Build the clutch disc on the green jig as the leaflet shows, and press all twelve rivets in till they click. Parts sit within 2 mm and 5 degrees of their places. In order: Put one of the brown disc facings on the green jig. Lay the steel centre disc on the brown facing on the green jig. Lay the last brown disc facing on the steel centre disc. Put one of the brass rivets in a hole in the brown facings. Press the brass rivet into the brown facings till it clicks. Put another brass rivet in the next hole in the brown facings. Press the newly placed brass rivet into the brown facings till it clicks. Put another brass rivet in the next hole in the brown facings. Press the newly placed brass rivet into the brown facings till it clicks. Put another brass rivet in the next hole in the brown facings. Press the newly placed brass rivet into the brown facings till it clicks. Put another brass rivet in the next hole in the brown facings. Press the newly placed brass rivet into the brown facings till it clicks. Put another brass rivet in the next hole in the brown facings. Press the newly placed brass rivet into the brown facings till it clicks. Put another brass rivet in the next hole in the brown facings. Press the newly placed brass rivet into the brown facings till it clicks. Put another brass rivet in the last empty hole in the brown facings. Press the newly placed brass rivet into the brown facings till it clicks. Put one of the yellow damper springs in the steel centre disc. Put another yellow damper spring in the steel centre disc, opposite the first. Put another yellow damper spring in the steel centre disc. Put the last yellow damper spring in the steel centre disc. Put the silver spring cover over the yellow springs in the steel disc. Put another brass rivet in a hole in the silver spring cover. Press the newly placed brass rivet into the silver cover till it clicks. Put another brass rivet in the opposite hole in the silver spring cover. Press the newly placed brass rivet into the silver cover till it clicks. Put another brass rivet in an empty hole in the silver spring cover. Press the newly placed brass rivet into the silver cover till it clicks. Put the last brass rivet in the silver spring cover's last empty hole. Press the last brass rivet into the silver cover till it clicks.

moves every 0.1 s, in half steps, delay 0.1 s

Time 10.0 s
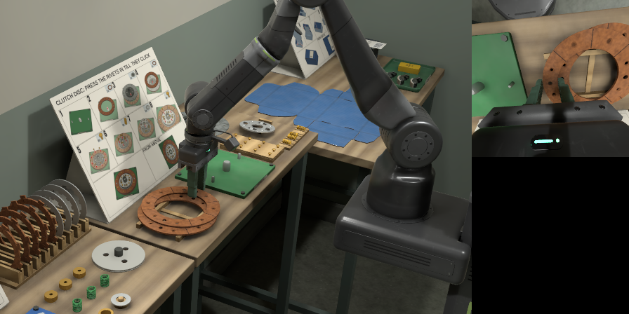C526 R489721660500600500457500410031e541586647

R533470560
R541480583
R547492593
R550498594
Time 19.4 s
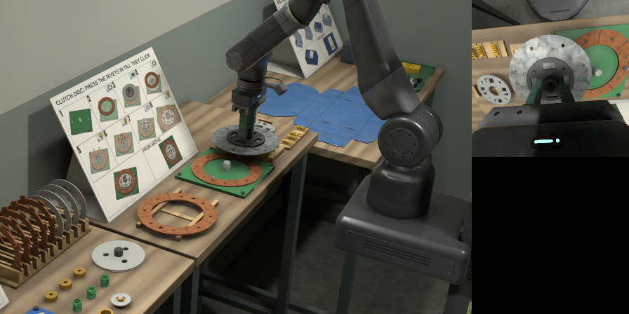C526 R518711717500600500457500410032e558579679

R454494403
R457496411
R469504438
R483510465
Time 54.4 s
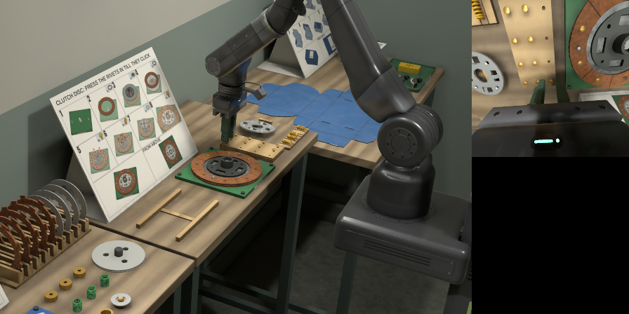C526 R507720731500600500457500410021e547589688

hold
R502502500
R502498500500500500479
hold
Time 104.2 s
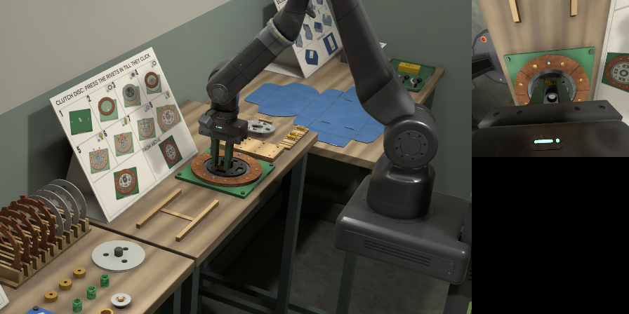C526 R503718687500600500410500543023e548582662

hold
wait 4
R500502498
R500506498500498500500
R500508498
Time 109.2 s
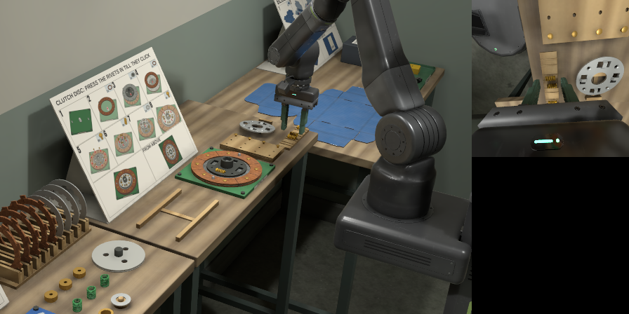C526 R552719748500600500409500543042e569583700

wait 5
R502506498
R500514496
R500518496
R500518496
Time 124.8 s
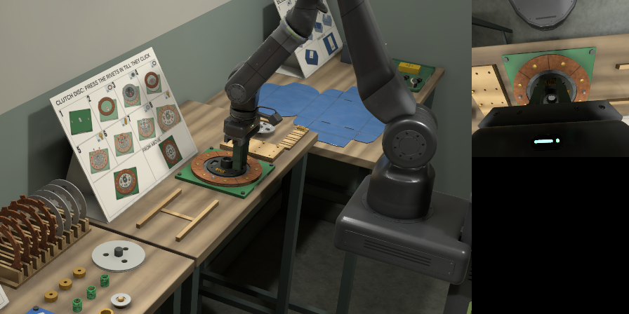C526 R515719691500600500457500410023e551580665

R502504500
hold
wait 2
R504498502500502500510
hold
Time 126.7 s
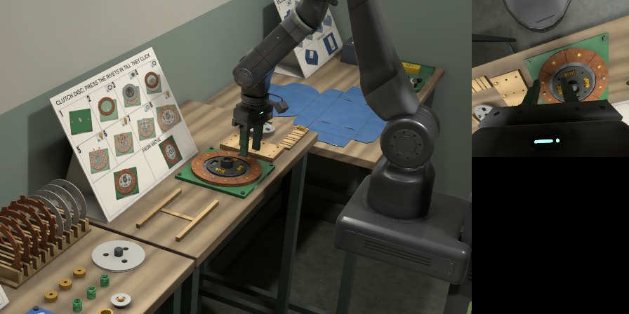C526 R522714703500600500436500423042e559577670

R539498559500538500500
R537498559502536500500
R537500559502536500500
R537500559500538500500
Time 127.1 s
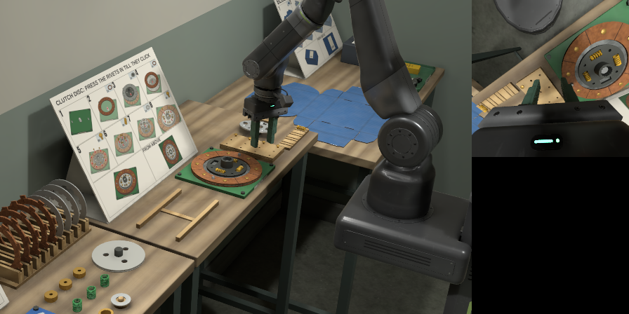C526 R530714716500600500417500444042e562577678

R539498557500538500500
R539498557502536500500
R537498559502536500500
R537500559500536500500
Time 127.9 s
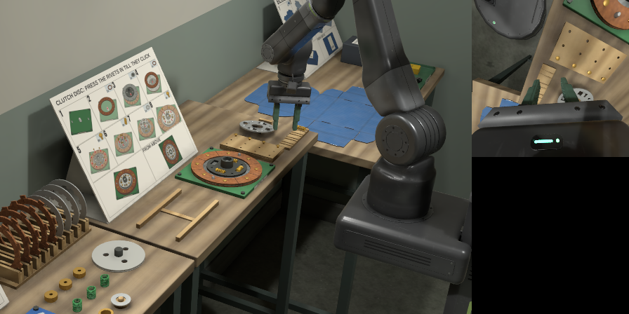C526 R547714743500600500400500498042e569580694

R537498559500536500500
R537498557502536500500
R536504555502536500500
R534508549500534500500
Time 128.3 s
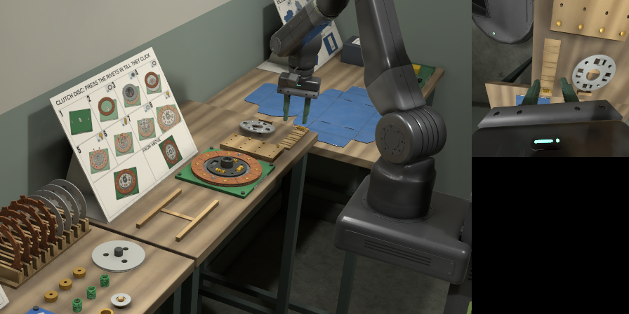C526 R554714756500600500403500526042e572582701

R523516534500522500500
R511524515502510500500
R504516504502504500500
hold
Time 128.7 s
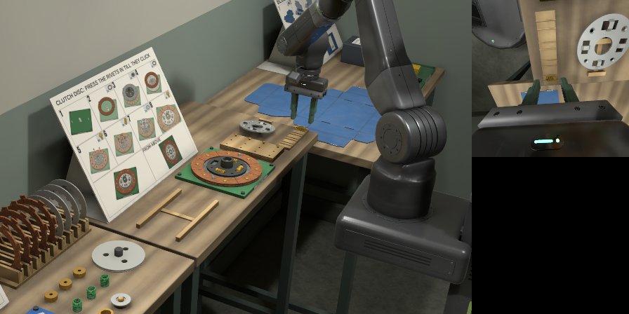C526 R560718764500600500409500542042e573586708

hold
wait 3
R500498496
hold
R500498496
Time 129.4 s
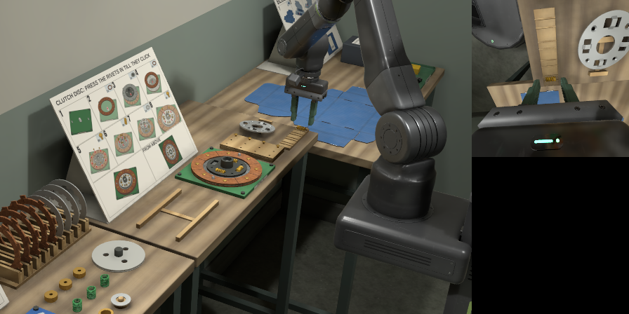C526 R560718764500600500410500543042e573586709

hold
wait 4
R500506498
R500516498
R500518500
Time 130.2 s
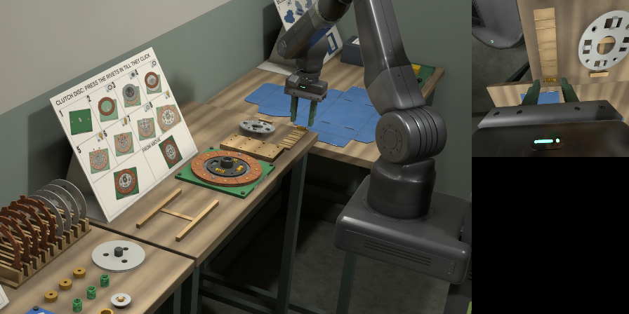C526 R560720764500600500410500543042e573587709

R502516498
R502510498
hold
hold
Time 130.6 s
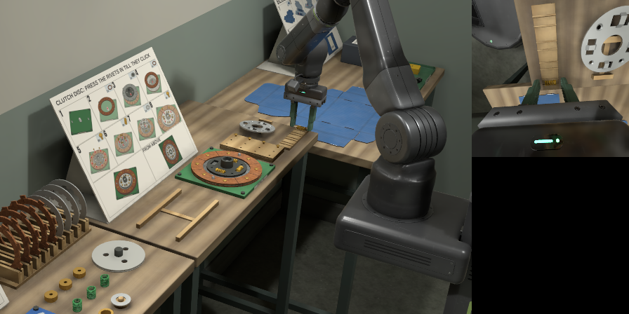C526 R560723764500600500410500543042e572589711

R500498498500500500460
R500498498500500500460
R502498496500500500460
hold
R502498498500500500472
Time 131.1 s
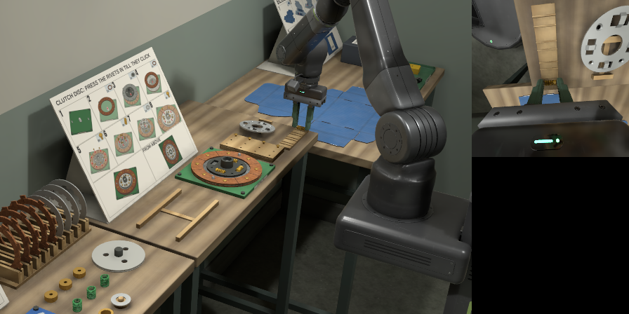C526 R560723764500600500410500543023e572589711

hold
R500496498
R500486496
R498472494502498500500
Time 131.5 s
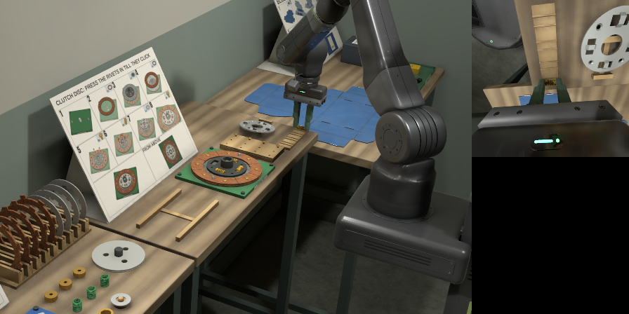C526 R560722764500600500410500543023e572589711

R489456485502490500500
R478448472500482500500
R465460459500474500500
R456482449500468500500
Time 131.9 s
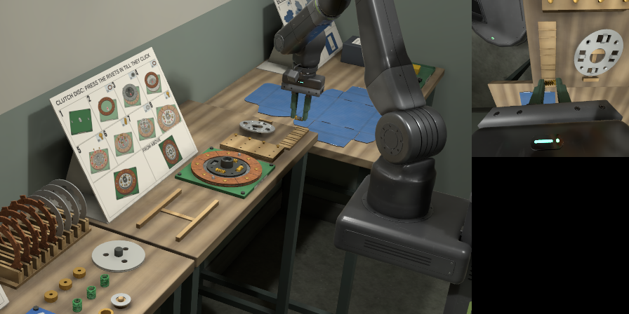C526 R556713760500600501406500534023e573584704

R454496445498464500500
R452498446498464500500
R454498445500464500500
R454498447500464500500
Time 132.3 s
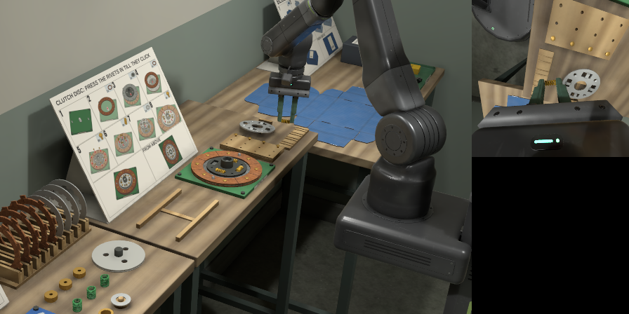C526 R545712749500600500400500508023e569581697

R454498447500466500500
R454500445500466502500
R454498445500464502500
R454498447500464500500
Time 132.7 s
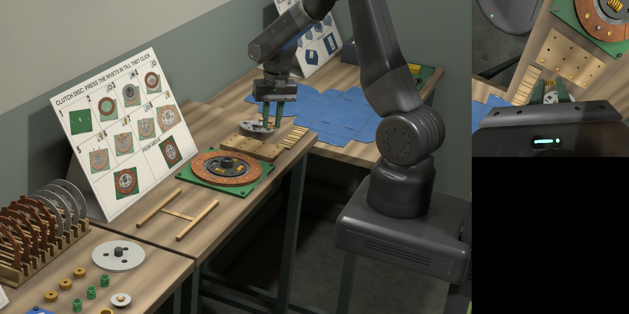C526 R535712737500600501402500480023e565580690

R454500447498464500500
R454500445498464500500
R454498445500464500500
R454498447500466502500
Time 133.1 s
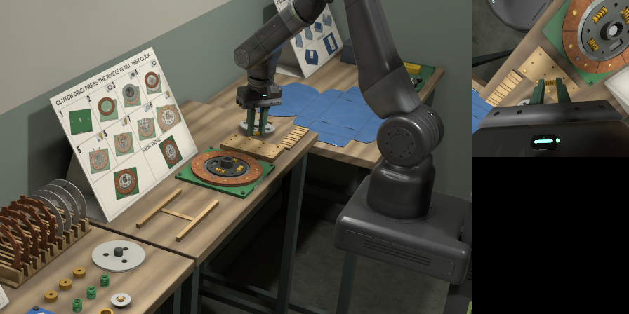C526 R524712726500600500411501454023e560580683

R454498447500466502500
R454498447500464500500
R454500447498464500500
R454500447498464500500
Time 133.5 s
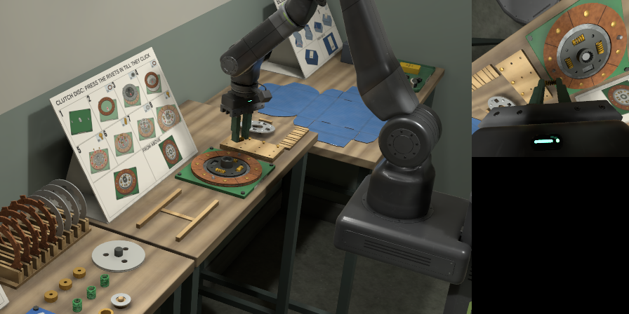C526 R513712714500600501427501432023e556580676

R454498447500464500500
R456498447500466502500
R460506451500468502500
R465516457500472500500
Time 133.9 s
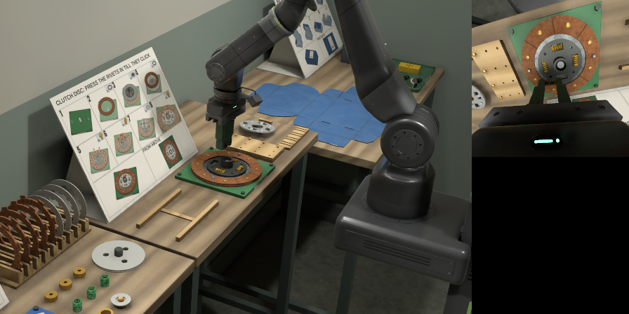C526 R503712703500600500448500415023e551581670

R478524474498482500500
R493526492
R502516500
hold
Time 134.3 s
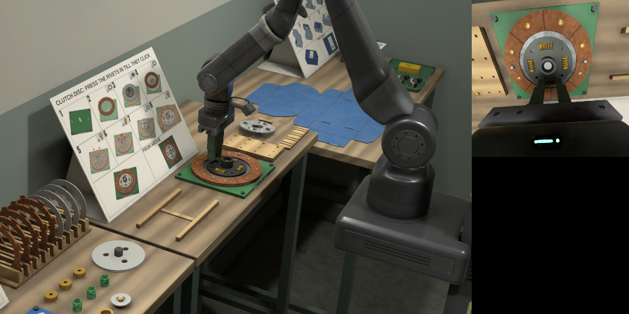C526 R499718698500600500457500410023e546584668

hold
hold
R502500500
hold
R502500502
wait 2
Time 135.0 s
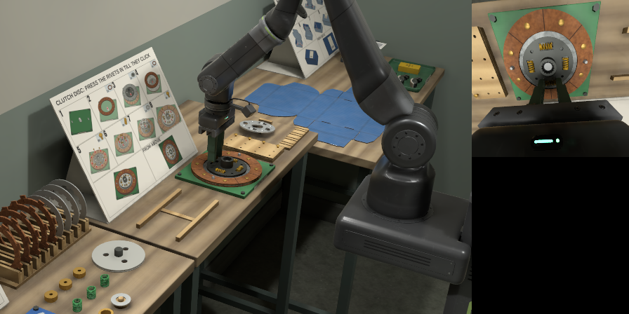C526 R499718698500600500457500410023e545584668

hold
hold
hold
R502500500
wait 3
R504500500
R504504500
R502508500
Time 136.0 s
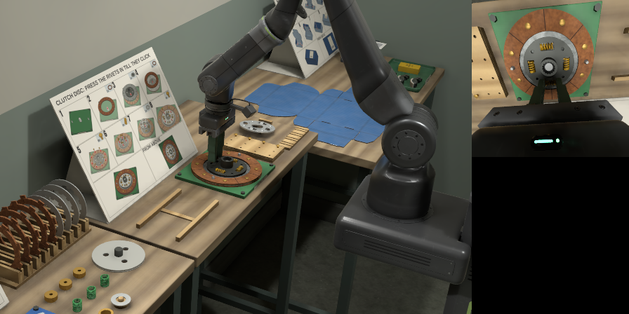C526 R499718698500600500457500410023e545585669

R502508500
R502508500
R502508500
hold
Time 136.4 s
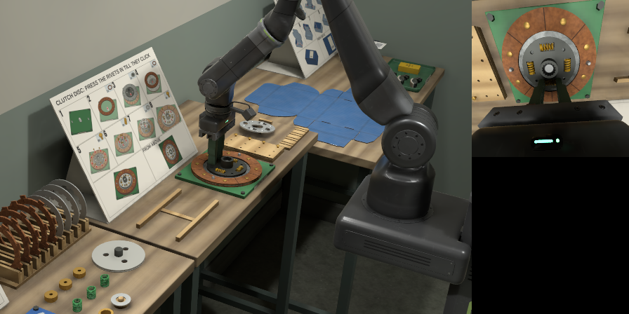C526 R500721698500600500457500410023e544586669

hold
R502500500
R504500502500500500510
hold
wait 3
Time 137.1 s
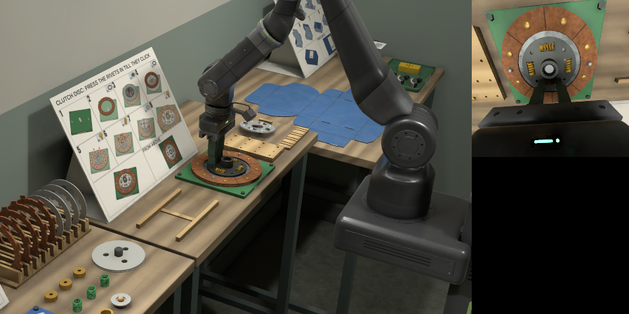C526 R500721699500600500457500410026e543586669

hold
R500496500
R502482500
R504470506500502500540
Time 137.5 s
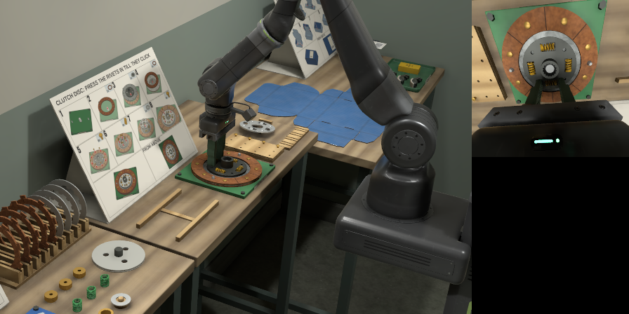C526 R500720699500600500457500410033e543586669

R519468535498510500540
R531472566496520500540
R541484587494524502537
R546494597494526502500
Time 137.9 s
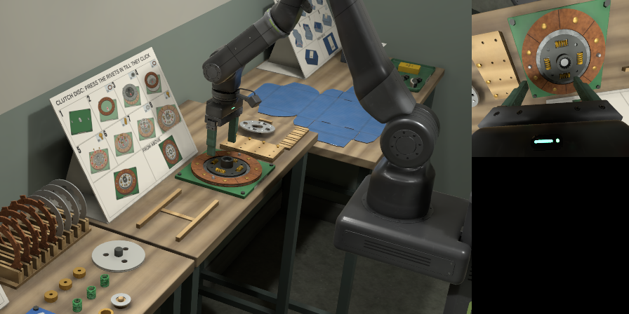C526 R504714709499600498448498415104e549583673

R548498599494528500500
R548500597494528500500
R546500597496526500500
R546498597496526500500
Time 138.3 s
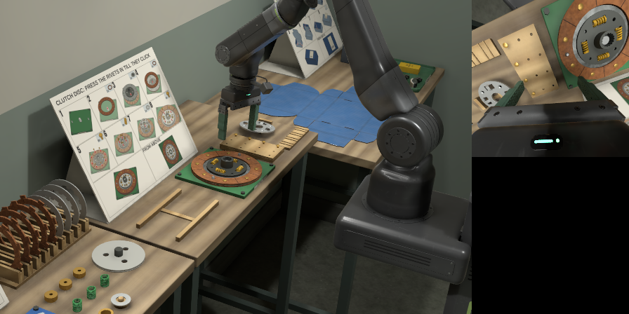C526 R514714731497600493432493427110e553584687

R546498597494528500500
R546500597494528500500
R543502593496526500500
R539506585496522500500
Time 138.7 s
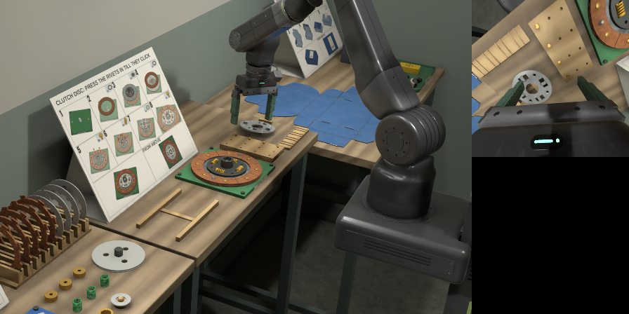C526 R524714752495599489418489444110e558589700

R526518554498516500500
R514524523500508500500
R504516504
hold
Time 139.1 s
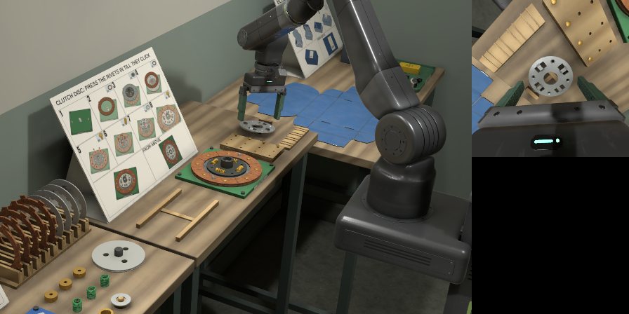C526 R529718763494599487413488452110e560594710

hold
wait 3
R500498496
hold
hold
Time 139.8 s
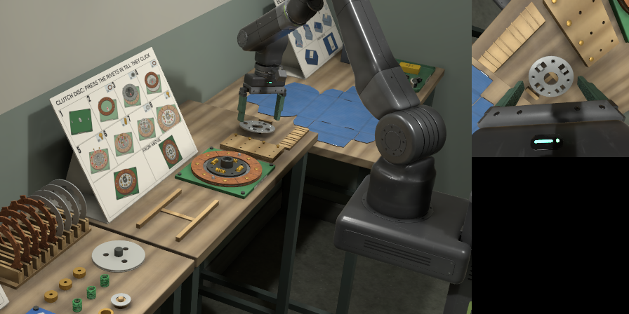C526 R529719763494599488413488452110e560594710

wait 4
R500508496
R500518494
R498522494498500500500
R500520494
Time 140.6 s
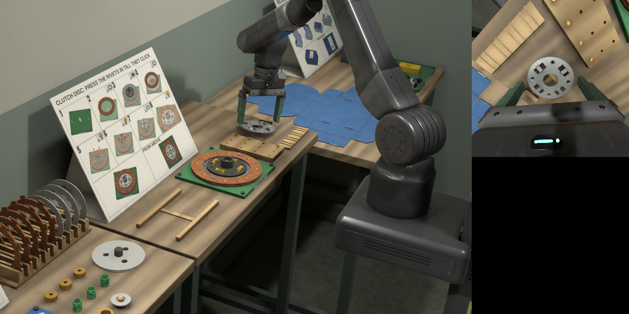C526 R528721762494599488413488452110e559595711

R500512496
hold
hold
R502498498500498500460
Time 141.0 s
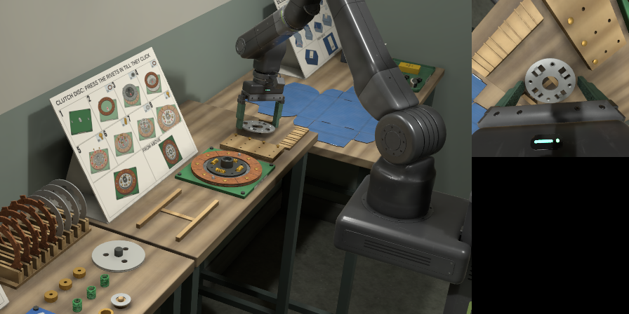C526 R528724762494599487413488452110e558597712

R502498498500498500460
R502498498500500500460
hold
R500498498500500500460
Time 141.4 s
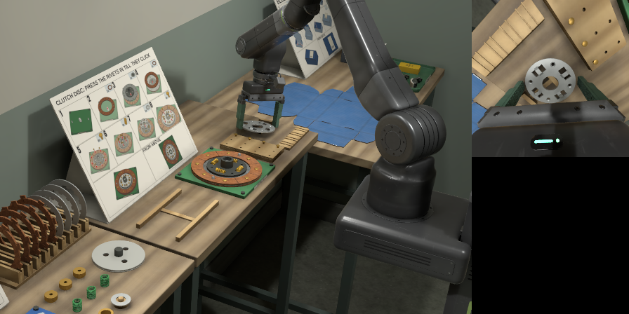C526 R528724762494599487413488452107e558597712

R500498498500500500490
R500496496502500500490
R502488498504500500490
R502474496506500498500
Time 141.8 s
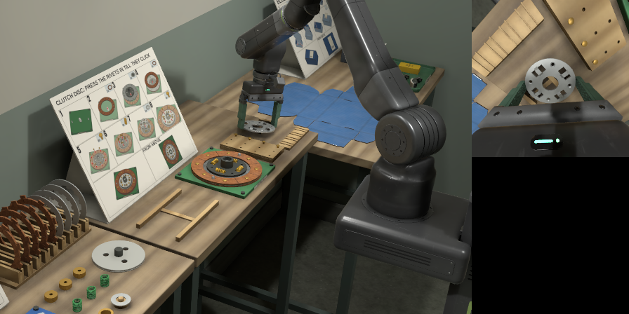C526 R528724762494599487413488452101e558597712

R499454488513500493500
R494442474519500490500
R484456443515500493500
R474476418510498497500
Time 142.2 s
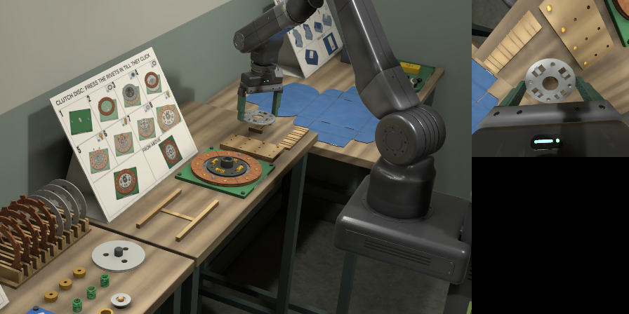C526 R527714758499600498413498451101e559590704

R471490406504498498500
R472496402
R472498402
R470498402
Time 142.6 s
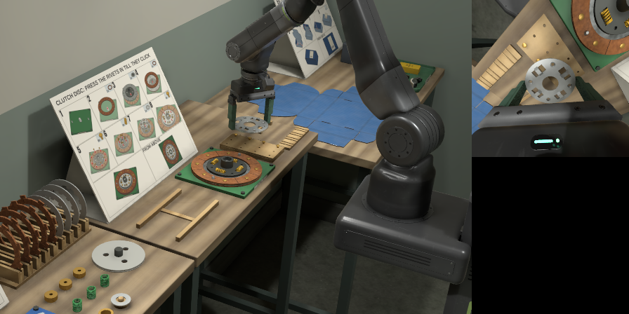C526 R521713737501600501413501450101e557584690

R470498402498498502500
R470496402
R472498402
R470498404
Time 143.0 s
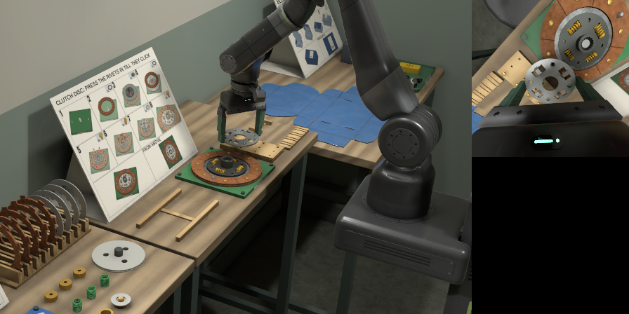C526 R514713716500600500414500450101e555581679

R471498408500498500500
R475500416
R483508441
R492512469
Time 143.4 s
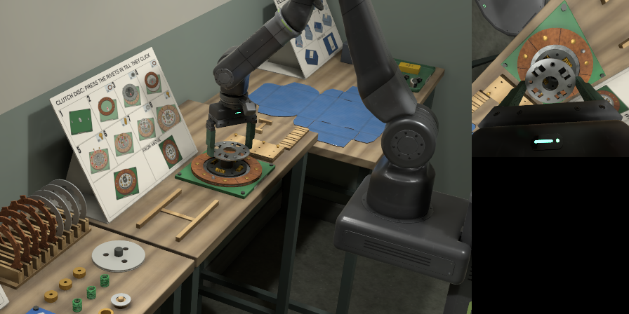C526 R508713697500600501414500449101e553579667

R497508488
hold
hold
hold
hold
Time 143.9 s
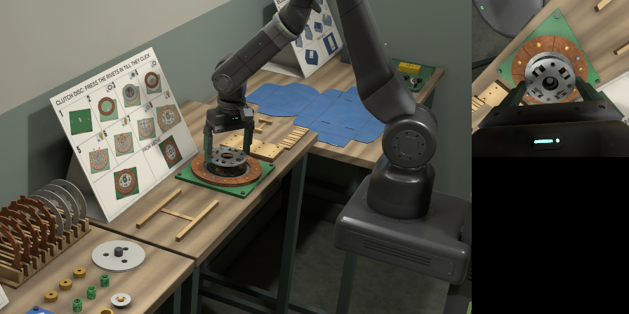C526 R507715694500600500414500449101e551580666

hold
R504498502
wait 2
R502498500
hold
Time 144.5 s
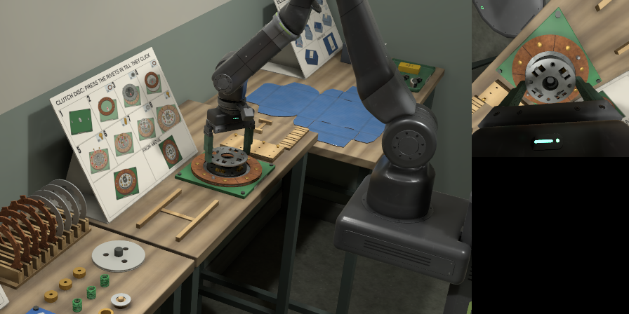C526 R507715695500600500414500449101e551580666

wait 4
R502500500
R502504500
R502506500
R502506500
R502504500
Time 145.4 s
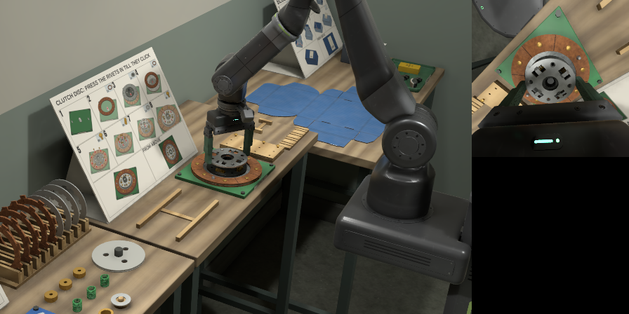C526 R507716695500600500414500449101e550581666

hold
hold
hold
R502500500
R500504502
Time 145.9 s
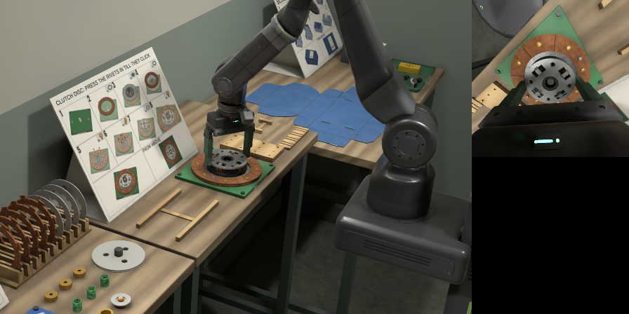C526 R507717695500600500414500449101e550581666

R500508502
R502510500
R502510500
R502510500
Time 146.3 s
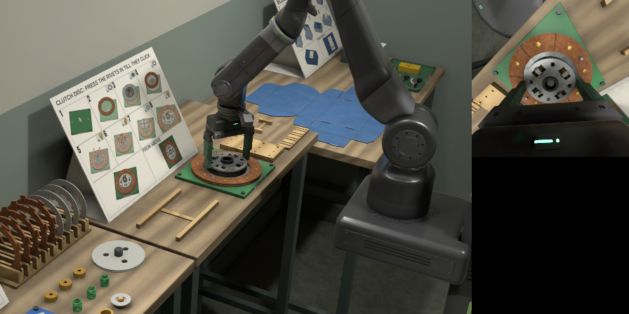C526 R507719695500600500414500449101e548582667

hold
R502500500
hold
hold
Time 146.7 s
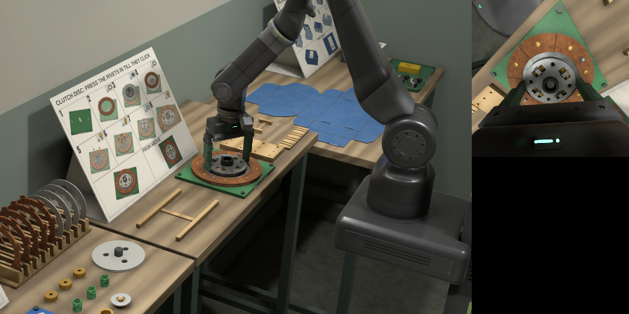C526 R507721695500600500414500449101e547583667

hold
hold
R502498498
R502500498
R502502498500500500510
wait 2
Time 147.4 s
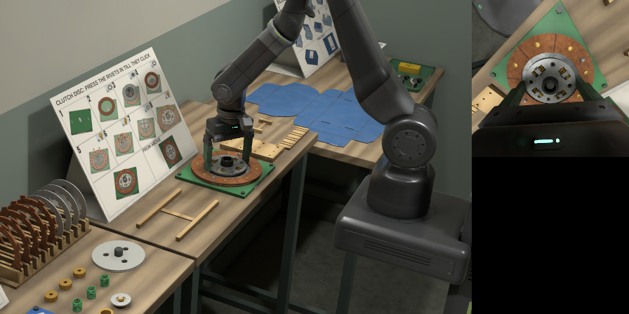C526 R507721695500600500414500449101e547583667

hold
hold
hold
R502496500
R502486500
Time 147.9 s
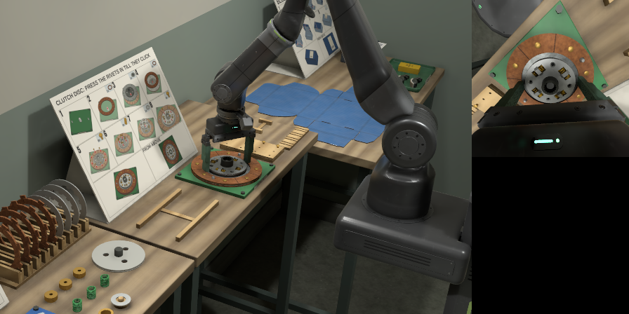C526 R507721695500600500414500449110e547583667

R504472502
R515458513500494500500
R528456528500486500460
R548474548500476500460
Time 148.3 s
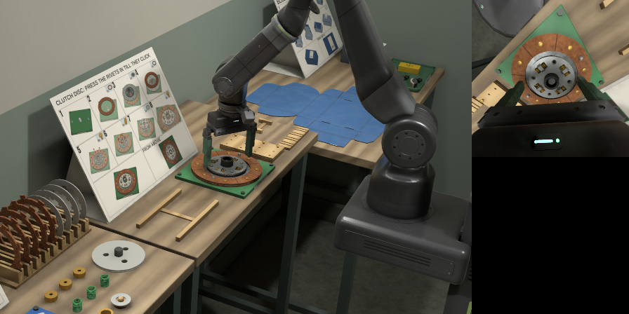C526 R508716696500600500415500447110e551580667

R565494565500468500460
R572502573500466500500
R574502572500466500460
R574504570502466500460
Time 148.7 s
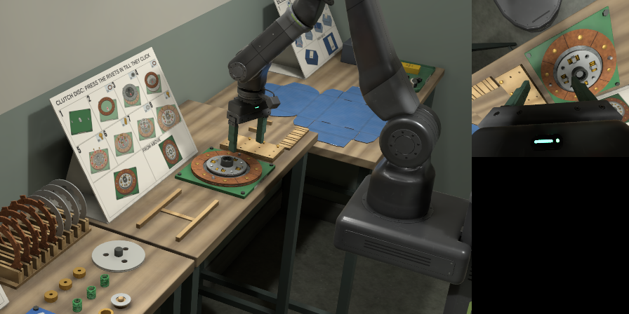C526 R521713709500600500429499430074e559577674

R572504571502466500460
R568508569502466498460
R561514561502470498478
R539522537502482500500
